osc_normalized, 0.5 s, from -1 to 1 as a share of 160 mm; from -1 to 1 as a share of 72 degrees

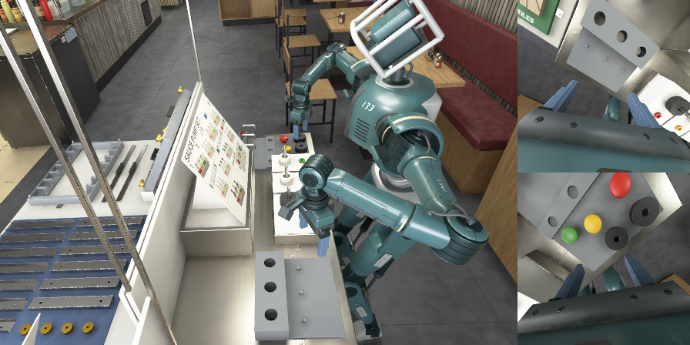R 284 -294 133, 0 0 -100, -53 -85 0, 73. L 323 411 251, 0 0 -100, 35 -94 0, 90. Base. Camera 418 992 913, 4 -79 -61, -100 0 -6

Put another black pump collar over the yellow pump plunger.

[-0.039, -0.220, -0.317, -0.002, -0.003, -0.007, -0.33, 0.000, 0.000, 0.000, 0.000, 0.000, 0.000, -0.64, 0.000, 0.000, 0.000]
